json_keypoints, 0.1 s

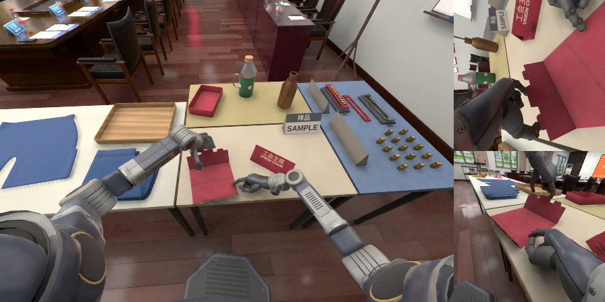R 424 -45 -7, -33 44 -83, 67 73 12, 0, tips 32 78 95, 29 110 121, 5 40 64, -10 38 59, -22 38 54. L 580 166 81, 27 40 -87, -56 81 19, 44, tips 15 -7 120, 14 -88 121, 6 -43 75, -10 -40 66, -22 -39 59. Base. Camera 106 7 710, 61 5 -79, 9 -100 0
{"right": {"points": [463.4, -97.9, 93.4, 417.3, -51.8, -7.8, 430.7, -37.2, -5.3], "thumb": [32.3, 77.9, 94.5], "index": [29.0, 109.8, 121.3], "middle": [5.4, 40.3, 64.1], "ring": [-9.8, 38.0, 58.8], "little": [-22.4, 37.6, 54.3]}, "left": {"points": [546.8, 118.4, 185.6, 562.0, 192.1, 86.9, 597.5, 140.5, 74.4], "thumb": [14.8, -6.5, 120.0], "index": [14.3, -87.8, 121.1], "middle": [6.1, -43.0, 74.6], "ring": [-10.0, -39.9, 65.9], "little": [-21.7, -38.8, 59.2]}, "base": [0.0, 0.0, 0.000]}

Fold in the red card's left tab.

{"right": {"points": [463.1, -95.4, 83.7, 413.7, -53.7, -17.9, 427.1, -38.9, -16.4], "thumb": [32.9, 77.8, 94.3], "index": [21.4, 89.6, 125.9], "middle": [5.4, 40.2, 64.2], "ring": [-9.9, 38.1, 58.8], "little": [-21.4, 37.6, 54.3]}, "left": {"points": [537.3, 124.5, 184.6, 560.9, 192.5, 83.4, 594.4, 138.6, 75.2], "thumb": [14.6, -7.2, 119.9], "index": [16.2, -87.8, 122.0], "little": [-21.5, -38.8, 59.1]}, "base": [-0.1, -0.1, 0.000]}
